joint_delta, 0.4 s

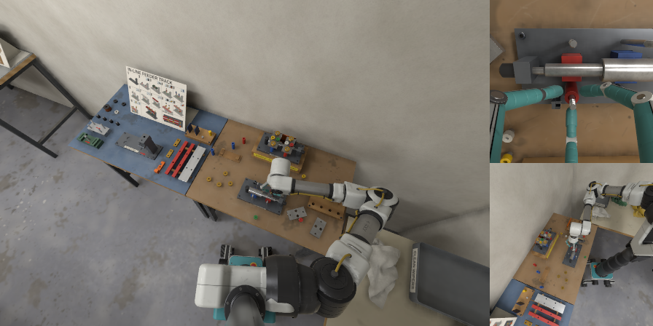R joints 64 46 -93 124 60 -82 41, 443 -123 75, 4 1 -100, 76 65 4, 26, tips 0 -20 199, 17 10 199, -17 10 199. Torso joints 486. Base. Camera 40 -5 1171, 45 3 -89, 5 -100 0

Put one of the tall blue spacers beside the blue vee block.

R543512540543566451509501t500501500i500500500m500500500 B500500500
